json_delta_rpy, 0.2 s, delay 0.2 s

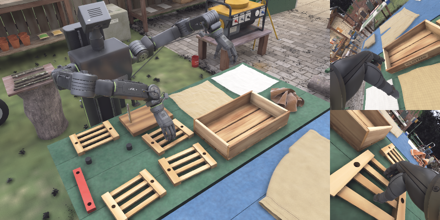R 519 68 30, 0 0 -100, 100 0 0, 62, tips 13 2 104, 17 76 106, 3 77 105, -10 77 102, -23 77 91. L 477 455 251, 0 -1 -100, -98 -21 0, 81, tips 13 10 103, 18 -89 104, 3 -90 105, -11 -90 102, -24 -88 86. Base. Camera 1284 -450 858, -66 44 -60, 59 80 -6

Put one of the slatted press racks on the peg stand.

{"right": {"position": {"x": 0.5, "y": 0.0, "z": -1.9}}}
